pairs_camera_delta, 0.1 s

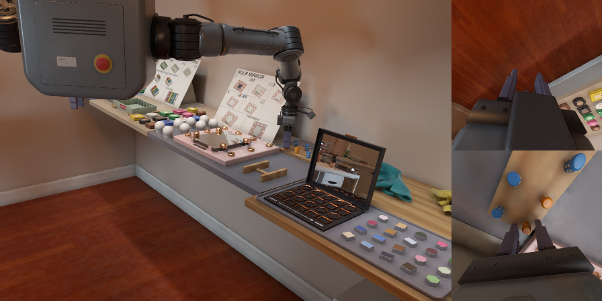R 249 -28 1632, -5 94 33, -15 32 -94, 34. L -615 -189 1651, -5 94 33, 18 -32 93, 38. Base. Camera 543, 5 -94 -33

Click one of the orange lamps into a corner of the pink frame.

R: position x=-1 y=+7 z=+3 rotation rx=+0.1 ry=+0.0 rz=-0.1 | L: position x=+0 y=+0 z=+0 | base forward=+0 left=+0 turn_left=+0.0
